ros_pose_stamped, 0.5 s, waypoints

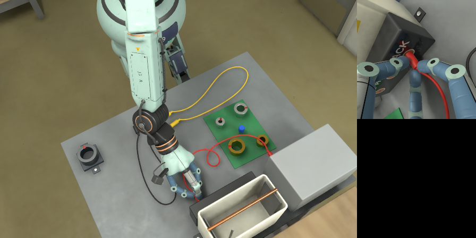R 634 -199 52, 73 8 -68, -67 -9 -74, 11, tips 0 -21 147, 9 5 144, -9 3 144. Base. Camera 900 -347 1028, -44 20 -87, 49 87 -5
pose: {position: {x: 0.6344, y: -0.1987, z: 0.0520}, orientation: {x: -0.687, y: 0.605, z: -0.271, w: 0.297}}
gripper: {position: 0.0109}
thumb: {thumb_x: 0.0000, thumb_y: -0.0209, thumb_z: 0.1466}
index: {index_x: 0.0086, index_y: 0.0050, index_z: 0.1438}
middle: {middle_x: -0.0089, middle_y: 0.0031, middle_z: 0.1435}
base: {forward: 0.0000, left: 0.0000, turn_left: 0.000}

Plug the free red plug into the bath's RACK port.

pose: {position: {x: 0.6338, y: -0.1987, z: 0.0516}, orientation: {x: -0.687, y: 0.605, z: -0.270, w: 0.297}}
gripper: {position: 0.0297}
thumb: {thumb_x: 0.0000, thumb_y: -0.0210, thumb_z: 0.1466}
index: {index_x: 0.0217, index_y: 0.0128, index_z: 0.1469}
middle: {middle_x: -0.0214, middle_y: 0.0137, middle_z: 0.1466}
base: {forward: -0.0002, left: 0.0000, turn_left: 0.000}
